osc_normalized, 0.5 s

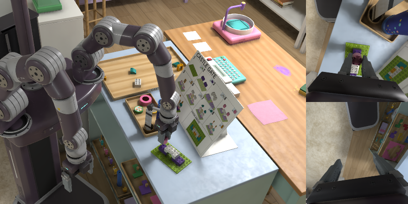R 324 -134 148, 0 0 -100, 0 100 0, 94. L 409 284 80, -1 0 -100, 16 99 0, 30. Base. Camera 985 -687 1325, -41 61 -68, 79 61 7

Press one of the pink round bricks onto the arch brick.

[0.000, 0.000, 0.000, 0.000, 0.000, 0.000, -1.00, -0.004, -0.002, -0.116, 0.000, 0.000, 0.000, 0.57, 0.000, 0.000, 0.000]
